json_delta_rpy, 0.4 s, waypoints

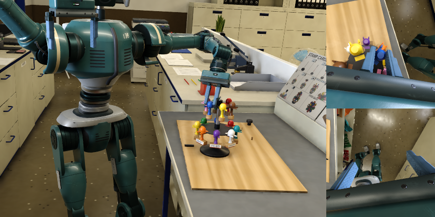R 388 -269 480, 0 0 -100, 0 -100 0, 110. L 370 302 232, 25 -43 -87, -87 -49 0, 23. Base. Camera 1334 -678 621, -75 58 -30, 60 80 5

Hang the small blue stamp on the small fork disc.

{"left": {"position": {"x": -0.1, "y": -0.1, "z": 0.1}, "grip": 0.37}, "base": {"forward": -0.1, "left": 0.0, "turn_left": 0.0}}
